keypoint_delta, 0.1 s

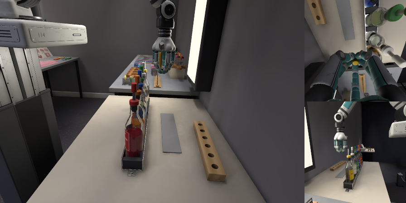R 56 163 771, 1 100 0, -45 1 89, 10, tips 0 -13 146, 12 -4 146, 8 11 146, -7 10 146, -12 -4 146. Base. Camera 401, 2 39 92, 100 -4 0

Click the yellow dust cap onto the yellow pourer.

R472468531495499510504499492t500510494i486503492m492487491r508488491l513506492
